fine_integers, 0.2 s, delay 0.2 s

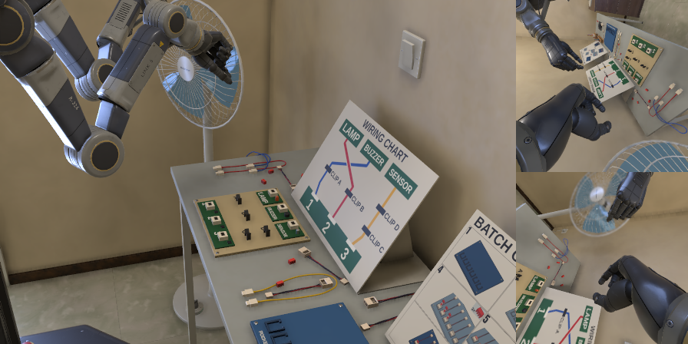R 526 9 358, 64 -14 -76, 23 97 2, 9, tips 15 29 124, 16 64 125, 6 44 75, -10 40 66, -22 39 59. L 513 256 338, 72 -2 -69, 2 100 -1, 11, tips 15 -28 124, 15 -65 125, 6 -44 74, -10 -40 66, -21 -39 60. Base. Camera 210 -1249 814, 26 84 -48, 96 -30 1
52642,883,35775,2948,24116,-830,940,1494,2949,12431,1560,6380,12502,645,4398,7456,-977,4009,6596,-2171,3922,5925,51302,25599,33811,156,23383,-164,1070,1535,-2849,12422,1534,-6485,12522,629,-4353,7410,-986,-3999,6604,-2147,-3898,5975,0,0,0

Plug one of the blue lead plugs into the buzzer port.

54286,5262,35294,395,23790,-170,959,1492,2938,12433,1550,6410,12503,638,4408,7409,-980,4002,6633,-2119,3873,5895,51319,25556,33816,130,23388,-157,1041,1560,-2899,12439,1519,-6523,12523,623,-4343,7408,-988,-4003,6611,-2092,-3893,5902,-1,-12,-2
